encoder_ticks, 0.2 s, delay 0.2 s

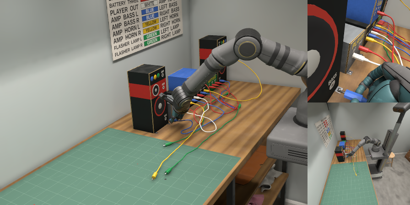R joints -25 56 -12 82 130 -42 -19, 613 40 21, 51 5 -86, -4 -100 -9, 3, tips 15 27 90, 15 47 92, 5 37 54. Torso joints 546. Base. Camera -145 1271 664, 53 -77 -35, -84 -54 -7
1761,2684,1912,2977,3530,1568,1835,3,15,27,90,15,47,92,5,37,54,546,0,0,2048

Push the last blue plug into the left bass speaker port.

1745,2707,1894,2955,3523,1562,1891,0,16,32,88,16,43,90,5,37,55,546,0,0,2048
